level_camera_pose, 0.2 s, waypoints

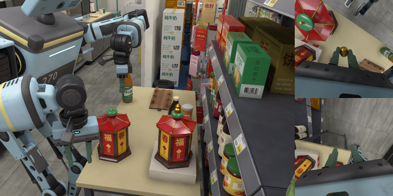R -178 460 534, 0 100 0, -95 0 -31, 39. L -104 455 1010, 0 100 0, -14 0 99, 25. Base. Camera 701, 1 44 90, 100 -2 0
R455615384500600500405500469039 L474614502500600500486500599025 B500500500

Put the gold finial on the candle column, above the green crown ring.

L471613491500600500458500591000
